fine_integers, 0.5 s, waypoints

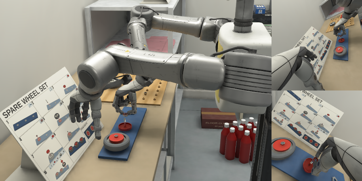R 489 90 83, 5 12 -99, 100 0 5, 6, tips 17 34 122, 19 64 124, 7 48 72, -11 45 64. L 501 444 231, 0 0 -100, -71 70 0, 104, tips 9 10 133, 25 -112 135, 6 -113 135, -11 -113 131. Base. Camera 186 1227 708, 20 -89 -41, -98 -20 -4
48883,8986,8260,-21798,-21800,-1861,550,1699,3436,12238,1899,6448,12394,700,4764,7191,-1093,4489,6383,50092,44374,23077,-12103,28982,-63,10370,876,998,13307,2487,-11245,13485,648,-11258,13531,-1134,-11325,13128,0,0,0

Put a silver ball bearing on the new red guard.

48974,9683,8289,-21752,-21787,-1975,0,1700,3768,12146,1906,6067,12242,700,4764,7291,-1091,4414,6455,50098,44364,23079,-12101,28975,-48,10370,876,998,13307,2488,-11245,13485,650,-11258,13531,-1132,-11325,13128,2,-21,-2
